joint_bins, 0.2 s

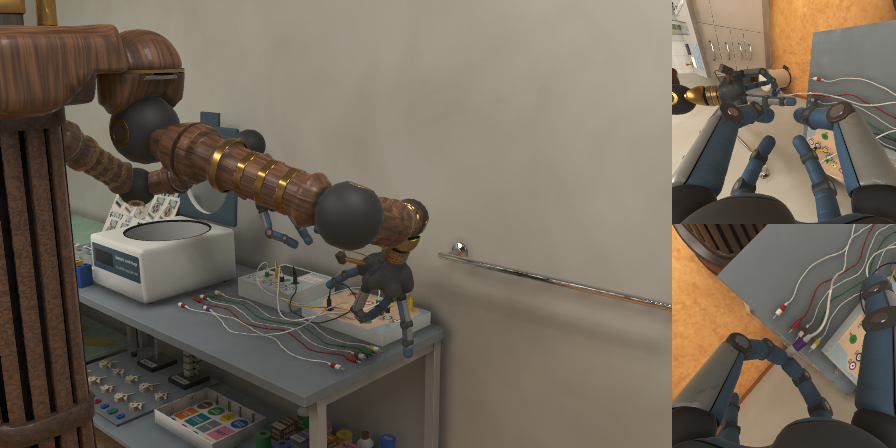R joints 83 77 -107 109 94 -68 23, 541 -391 140, -1 41 -91, 100 0 -1, 0, tips 0 -7 163, 130 0 170, 0 8 163, -127 0 171. L joints 28 57 -80 117 71 -68 34, 538 -192 309, -1 -70 -71, -70 51 -49, 45, tips 0 32 179, 32 0 179, 0 -32 179, -32 0 179. Torso joints 432. Base. Camera -650 -1413 755, 71 66 -24, 68 -73 -1

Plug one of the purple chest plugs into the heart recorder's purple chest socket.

141 117 146 105 172 108 87 0 128 129 128 128 128 128 128 127 128 129 128 129 97 133 134 107 119 135 138 59 128 128 128 128 128 128 128 128 128 128 128 128 128 128 128 128
